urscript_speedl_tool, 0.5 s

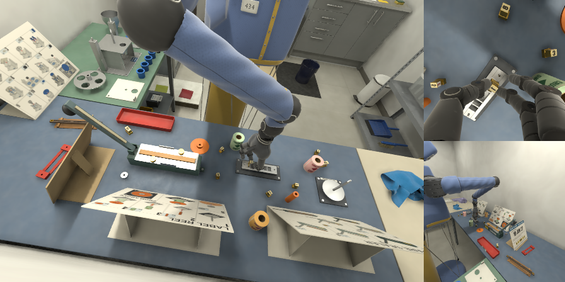R 261 754 417, -2 100 -1, -42 0 91, 21, tips 0 -18 177, 15 39 178, -15 13 177. Base. Camera 825, 9 82 57, 99 -11 0

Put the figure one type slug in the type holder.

speedl(in_tool([-0.002, 0.000, 0.011, 0.00, 0.00, 0.00]), a=5)
rq_move(245)
set_thumb([0.000, 0.000, 0.000])
set_index([0.000, 0.000, 0.000])
set_middle([0.000, 0.000, 0.000])
set_base([0.000, 0.000, 0.000])
